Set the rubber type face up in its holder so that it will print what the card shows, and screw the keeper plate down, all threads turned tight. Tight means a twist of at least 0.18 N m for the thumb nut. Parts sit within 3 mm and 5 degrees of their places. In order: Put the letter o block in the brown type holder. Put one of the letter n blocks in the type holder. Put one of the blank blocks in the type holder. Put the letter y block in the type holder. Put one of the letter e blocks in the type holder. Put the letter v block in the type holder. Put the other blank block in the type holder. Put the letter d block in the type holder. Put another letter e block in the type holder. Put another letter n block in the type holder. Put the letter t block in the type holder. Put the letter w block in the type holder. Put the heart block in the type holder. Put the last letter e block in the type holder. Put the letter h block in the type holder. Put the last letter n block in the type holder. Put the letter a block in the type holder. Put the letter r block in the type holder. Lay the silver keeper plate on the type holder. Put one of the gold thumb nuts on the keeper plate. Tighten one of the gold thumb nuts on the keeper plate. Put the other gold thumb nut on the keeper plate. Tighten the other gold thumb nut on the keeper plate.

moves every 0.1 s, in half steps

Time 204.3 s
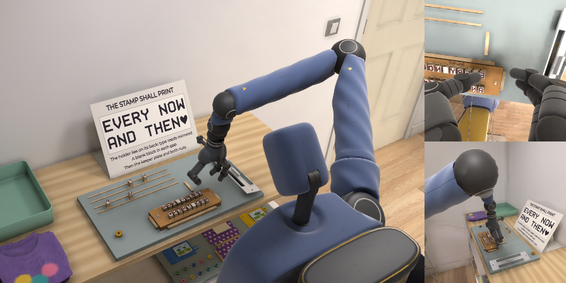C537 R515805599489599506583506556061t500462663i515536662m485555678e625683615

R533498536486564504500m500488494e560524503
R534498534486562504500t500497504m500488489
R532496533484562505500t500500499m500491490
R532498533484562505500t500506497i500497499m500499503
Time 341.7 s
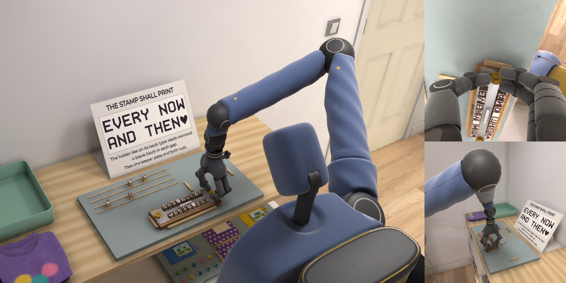C537 R520816592500600500568500427014t500481658i515517660m485519661e614681615

R499498497500518500500e506502501
R499498497500534500500
R499498497502538501500
R499500497502536501500
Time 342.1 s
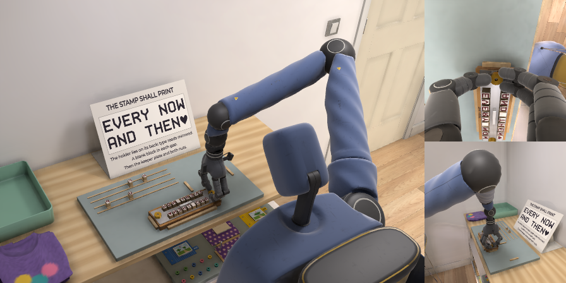C537 R520816592500600500551500414013t500481658i515515660m485520661e615682615

R499498497500524500500t500511495m500485492
hold
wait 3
R496498498500502500500
hold
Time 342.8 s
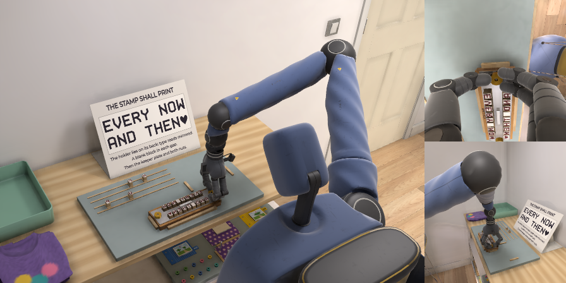C537 R520816593500600500545500411013t500481658i515514659m485520661e615683615

Ri500494496m500484491
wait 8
Rt500505498i500497499m500491496
Rt500501500i500499500m500499500
Rt500498500i500502500m500501500
Rt500497500i500503500m500503500
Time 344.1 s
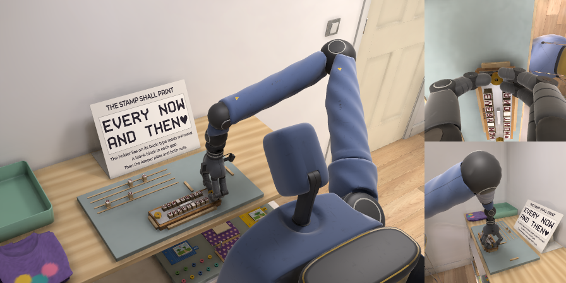C537 R520816593500600500545500411014t500480658i515514659m485521661e615683615

R497500496t500495500i500505500m500504500
Ri500505500m500504500
Ri500505501m500503500
Ri500505501m500501500
Rm500499500
hold
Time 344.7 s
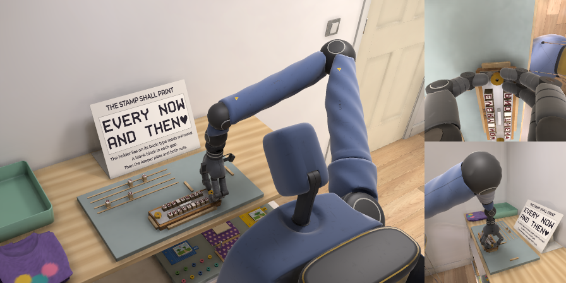C537 R520816593500600500545500411023t500476658i515518658m485525661e615683615

Ri500504502
Ri500504501
R501496498m500499499
R501494498i500501500
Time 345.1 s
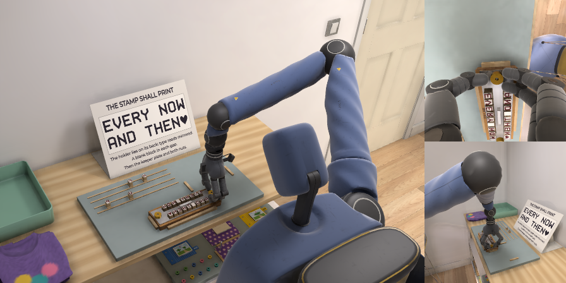C537 R519816592500600500545500411024t500476658i515522660m485524661e615683615

R499494497500480500500e499492497
R497496496500442500500
R497496496500414500500
R499498497500406500500e497488494
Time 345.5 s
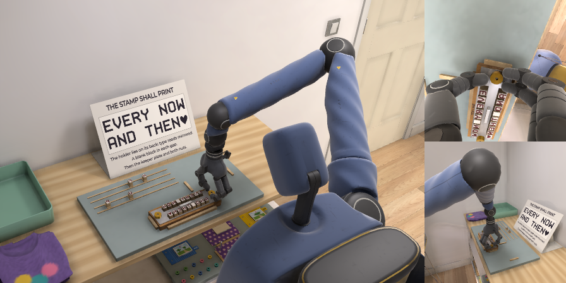C537 R519816592500600500574500432024t500476658i515523660m485523660e614681615

R499498497500428500500
R499500497502464501500
hold
R499500497500500500500
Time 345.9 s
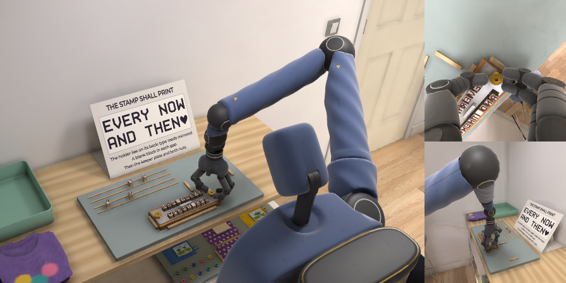C537 R519816592500600500592500461024t500476658i515523660m485523660e613679614

hold
hold
hold
Rt500505501i500495501m500495500
hold
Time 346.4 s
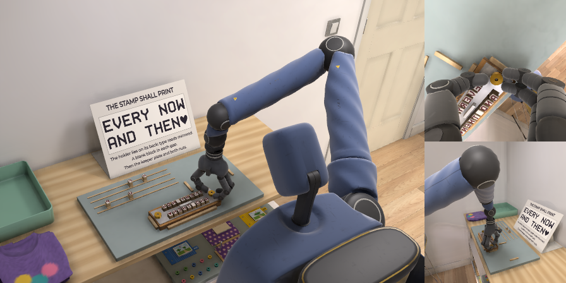C537 R519816592500600500592500460022t500477658i515522660m485522660e613679614

Rt500504500i500495500m500495500
Rt500503500i500494500m500495500
Rt500498500i500494500m500500499
Rm500500499
Rt500504497i500497497m500495497
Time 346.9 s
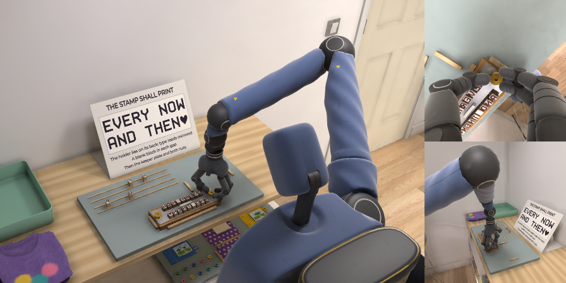C537 R520816592500600500592500460015t500479659i515515661m485518660e613679614

Rt500510495i500493495m500491496
Rt500513493i500490494m500488495
Rt500509496i500493496m500491497
Rt500508496m500492497
Rt500509495i500492495m500490496
Rt500508496i500493496m500491496
Rt500509495i500492495m500490496
Rt500510494i500491494m500489495
R499498497500508500500t500511494i500490494
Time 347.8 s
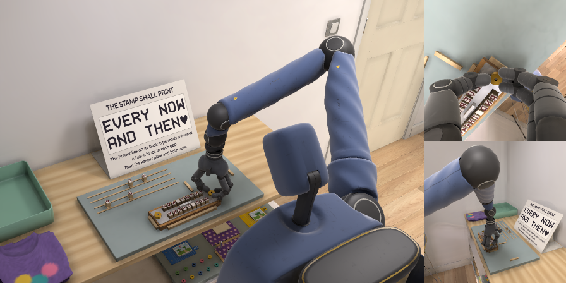C537 R519816592500600500591500460013t500481658i515515660m485518660e613679614

R499498497500522500500m500488494
R499498497502534501500
R499498497502538501500
R499498497500540500500e503506504
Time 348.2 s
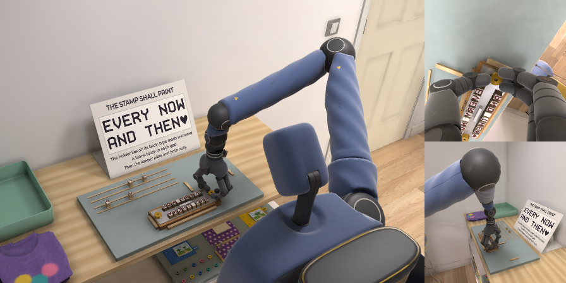C537 R520816593500600500580500439013t500481658i515514660m485519660e614681615

R499498497500540500500
R499498497501532498500
hold
hold
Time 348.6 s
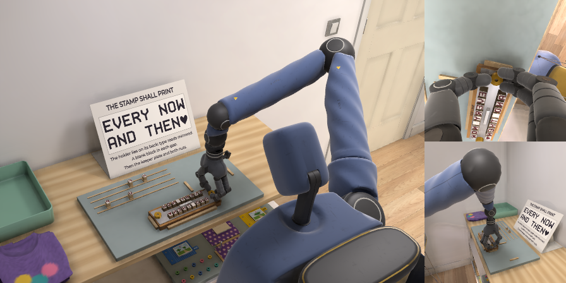C537 R520816593500600500568500427012t500481658i515513660m485519660e614681615

hold
hold
Ri500492495m500485493
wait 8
R499498497502518501500
R499498497502534501500
R500498496500540500500
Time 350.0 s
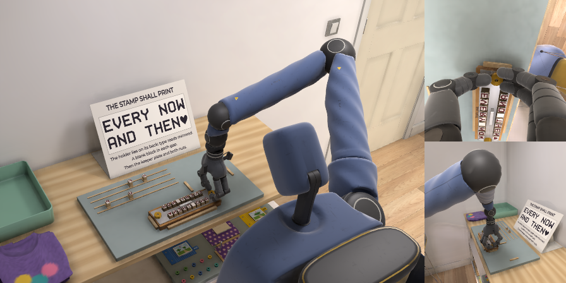C537 R520816593500600500557500418012t500481658i515512660m485520661e615682615

R497498496500536500500i500494496m500484491
R497498496500524500500
Re498500499
Ri500497498
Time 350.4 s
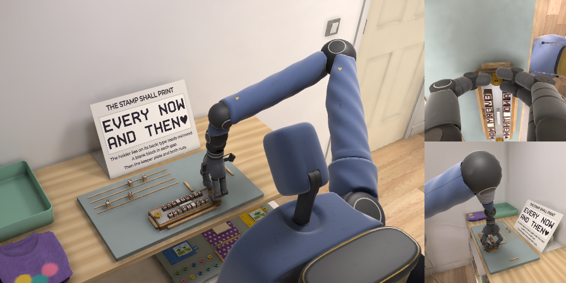C537 R520816593499600500545500411011t500481658i515510659m485520661e615683615

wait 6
Ri500498499m500483490
hold
hold
hold
hold
hold
Rt500505497i500499499m500491495
Rt500500499i500499500m500499500
Rt500498500i500502500m500501500
Rt500497500i500503500m500503500
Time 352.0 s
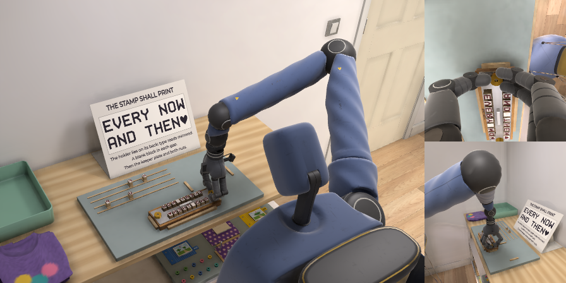C537 R520816593500600500545500411012t500480658i515510659m485520661e615682615

Rt500496500i500505500m500504500
Rt500495501i500511501m500505500
Rt500498501i500514502m500503500
Ri500514502m500499499
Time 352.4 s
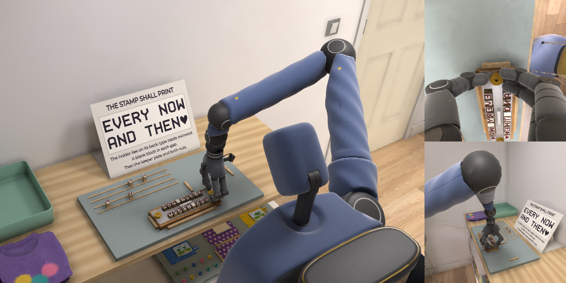C537 R520816593500600500545500411024t500476658i515519659m485525661e615682615

Ri500506501
Ri500499500
hold
Rm500499500
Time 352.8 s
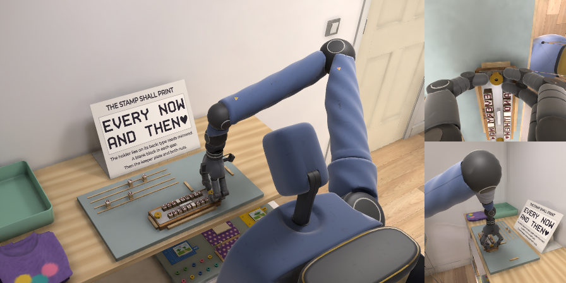C537 R520816593500600500545500411025t500476659i515524660m485523660e615682615

R499496497
R499494497
R499494497500480500500
R499496497500442500500
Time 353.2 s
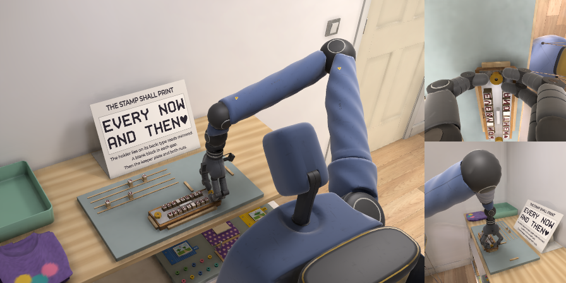C537 R520816593500600500546500411024t500476659i515523660m485523660e615682615

R497496496500416500500e494488494
R497496496500406500500
R497498496502426501500
R499500497500464500500
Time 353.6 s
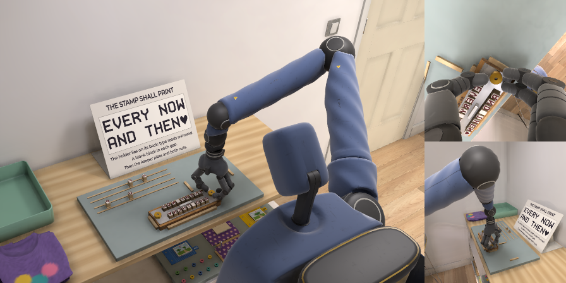C537 R519816592500600500590500457024t500476659i515523660m485523660e614679614

hold
R499498497500500500500
hold
hold
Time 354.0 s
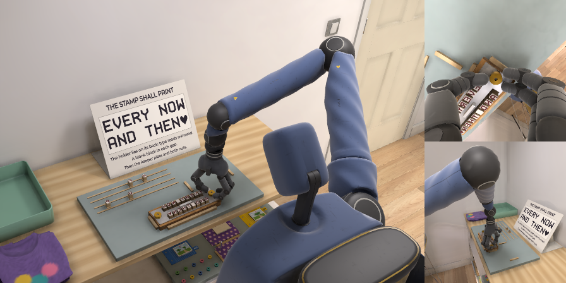C537 R519816592500600499592500460024t500476659i515523660m485523660e613679614

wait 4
R499498497
R497500496
hold
hold
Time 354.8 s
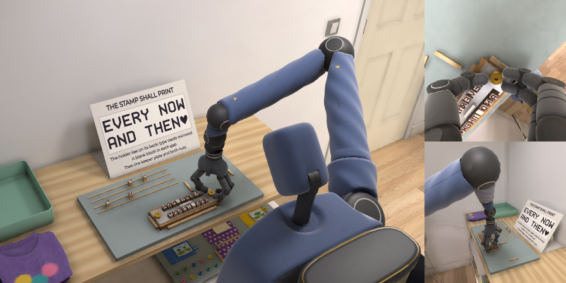C537 R519816592500600500592500460024t500476659i515523660m485523660e613680614

hold
Rt500504500i500495500m500495500
hold
Rt500504500i500495500m500495500
Rt500503500i500495500m500495500
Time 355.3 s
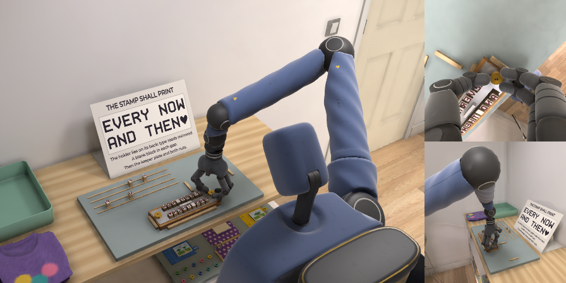C537 R519816592500600500592500460016t500480659i515518660m485518660e613680614

Rt500498500i500495500m500495500
Rt500501498i500499499m500498499
Rt500506496i500495497m500495497
Rt500512493i500492495m500492495
Rt500512494i500491495m500491495
Rt500513494i500489495m500489495
Rm500489494
hold
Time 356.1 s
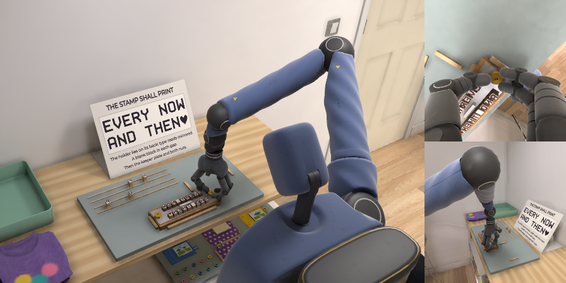C537 R519816592500600499592500460013t500481658i515517660m485517661e613680614

Ri500488494
R499498497502508501500
R499498497502522501500e502502501
R498498499500534500500
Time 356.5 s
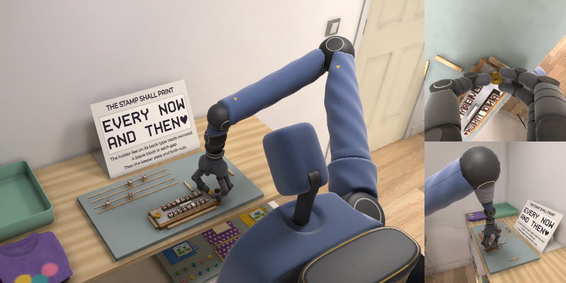C537 R519816592500600500587500451013t500481658i515516660m485517661e613679614

R498498499500538500500
R499498497500538500500
R499498497500538500500
R500498496500532500500t500511495m500485493
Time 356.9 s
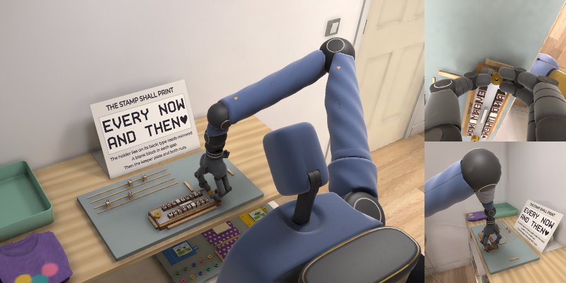C537 R519816593500600500571500430013t500482658i515515661m485519661e614681615

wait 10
Rt500510496i500490493m500484492
hold
hold
R497500496500518500500e498500499
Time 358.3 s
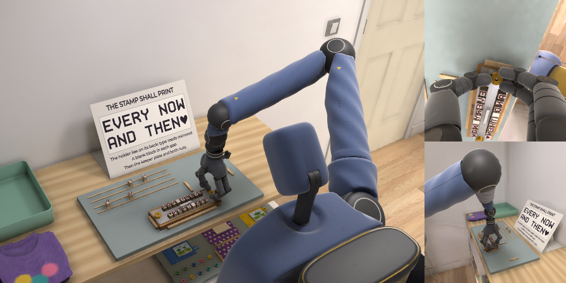C537 R520816593500600500568500426013t500482658i515515661m485519661e614681615

R497500496500534500500
R497498496500540500500
R497500496500538500500
R497500496500526500500
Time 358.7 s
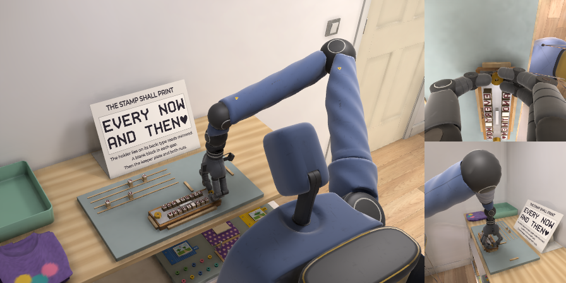C537 R520816593500600500549500413012t500482658i515514660m485520662e615682615

Rm500483490
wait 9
Rt500509497i500493494m500482489
hold
hold
Rt500505498i500496497m500490495
Rt500501500i500500501m500499500
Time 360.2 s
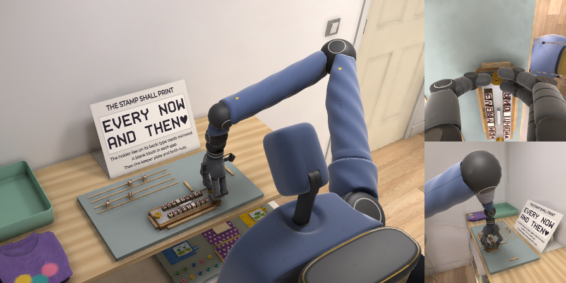C537 R520816593499600500545500411012t500482658i515513660m485520662e615682615

Rt500498500i500502500m500501500
Rt500497500i500503500m500503500
Rt500495500i500505500m500504500
Rt500492500i500512500m500508499
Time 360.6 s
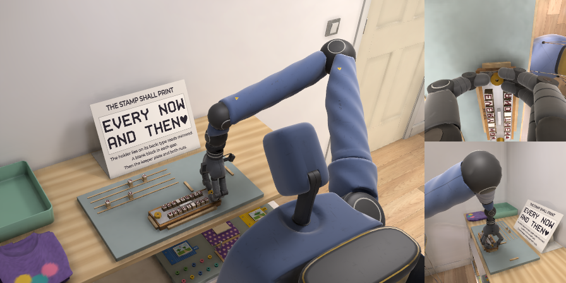C537 R520816593499600500545500411019t500478658i515515659m485524662e615682615

Rt500485502i500522501m500514500
R498498495t500484507i500528508m500515506
Ri500517507
Ri500506505
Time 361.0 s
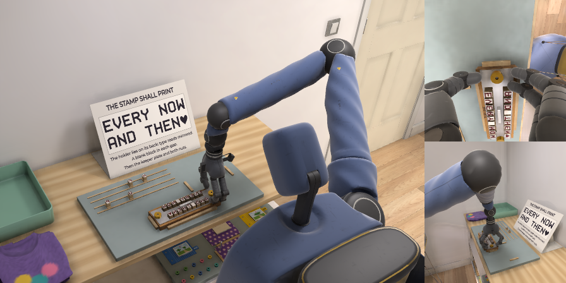C537 R519816593499600500545500411054t500461664i515540665m485536665e615682615

Ri500501503m500504503
Rm500504503
Ri500501503m500505503
hold
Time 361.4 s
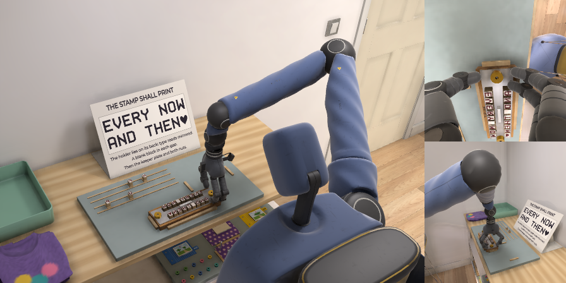C537 R519815592500600499545499410055t500460665i515539667m485537667e615682615

Rt500499500m500506502
Rt500499501i500502502
R501500498m500506502
R501492498
R502476496
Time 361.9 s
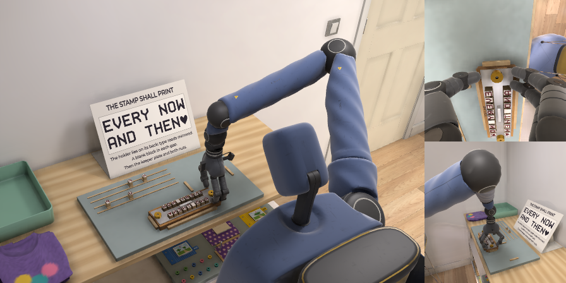C537 R519814593500600499545499410059t500459666i515540669m485542669e615682615

R502458496m500501500
R501446498i500499499m500497499e515470485
R501442498
R502428501m500497499
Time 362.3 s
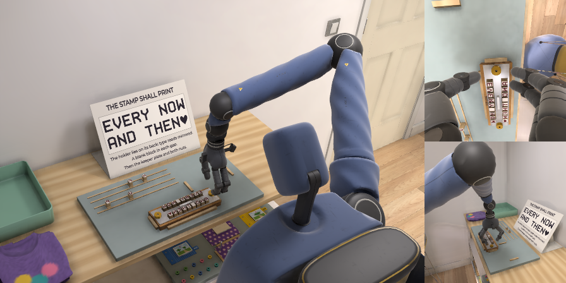C537 R520803593499600500545500411058t500459666i515539668m485541668e618676612

R505410503i500500499
R507394504e533450468
R508390502e532446463
R517414507e534462471
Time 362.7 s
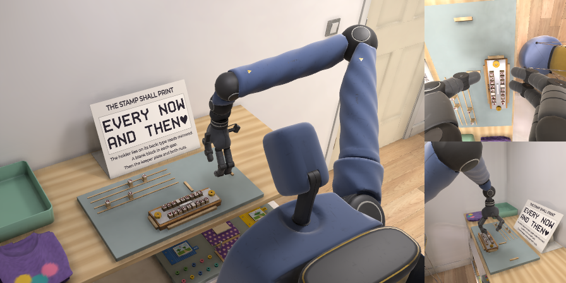C537 R522782594499600500545501411058t500459666i515539667m485540668e626665605

R529456518
R531488522
hold
R503498499
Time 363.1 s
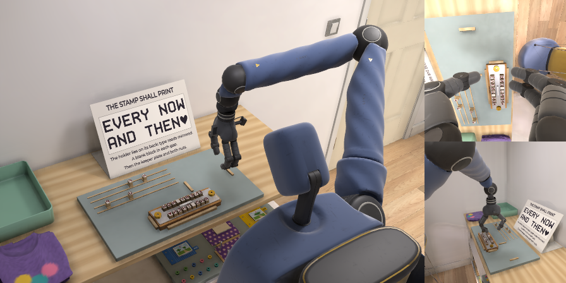C537 R527779597499600500545500411058t500459666i515539667m485540668e633664604

hold
hold
hold
hold
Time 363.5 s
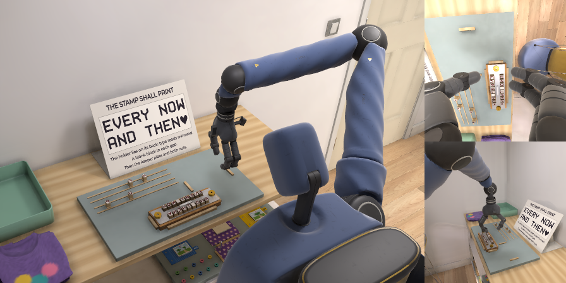C537 R527779597500600500545500411058t500459666i515539667m485540668e633664603

R501498498
hold
hold
hold
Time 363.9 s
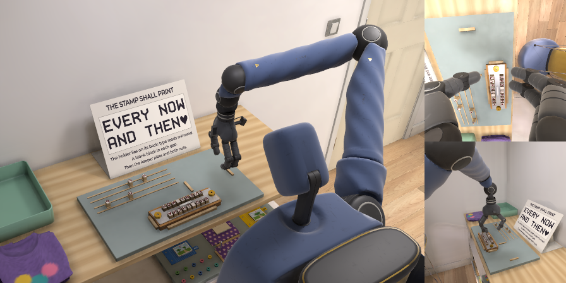C537 R527779597500600500545500411058t500459666i515539667m485540668e633664603

hold
hold
hold
hold
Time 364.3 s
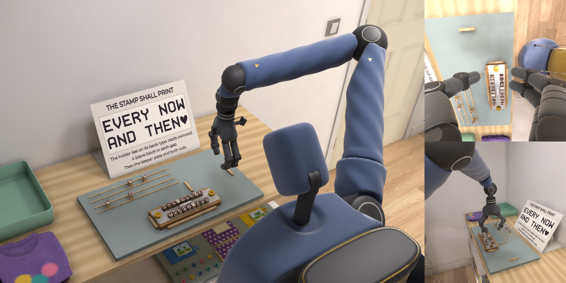C537 R527779597500600500545500411058t500459666i515539667m485540668e633664603

done
